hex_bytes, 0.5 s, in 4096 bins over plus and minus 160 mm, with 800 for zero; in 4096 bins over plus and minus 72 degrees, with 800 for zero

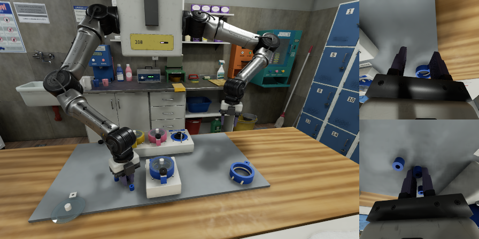R -190 476 480, 0 100 0, 76 0 65, 16. L 251 354 745, 0 100 0, 97 0 -25, 50. Base. Camera 504, 1 42 91, 100 -2 0

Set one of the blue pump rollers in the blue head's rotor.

8279975448017FE7D5FEB800800800800800800781800800800
